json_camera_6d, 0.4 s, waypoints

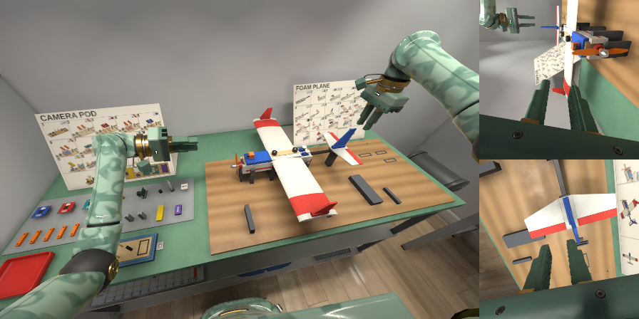R 432 -124 553, 0 68 73, -15 -72 68, 22. L -146 -49 508, 93 -8 36, -26 55 80, 26. Base. Head -8 46. Camera 563, 0 -69 -72
{"right": {"position": [0.432, -0.124, 0.553], "rotation": [-0.989, 0.107, -0.104, -0.149, -0.721, 0.677], "gripper": 0.022}, "left": {"position": [-0.146, -0.049, 0.508], "rotation": [0.258, 0.835, -0.487, -0.263, 0.545, 0.796], "gripper": 0.026}, "base": [0.000, 0.000, 0.000], "head": [-0.138, 0.805]}

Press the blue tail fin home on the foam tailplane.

{"right": {"position": [0.433, -0.124, 0.553], "rotation": [-0.989, 0.109, -0.103, -0.150, -0.719, 0.679], "gripper": 0.022}, "left": {"position": [-0.145, -0.049, 0.508], "rotation": [0.257, 0.835, -0.486, -0.263, 0.545, 0.796], "gripper": 0.026}, "base": [0.003, 0.000, 0.053], "head": [-0.138, 0.806]}
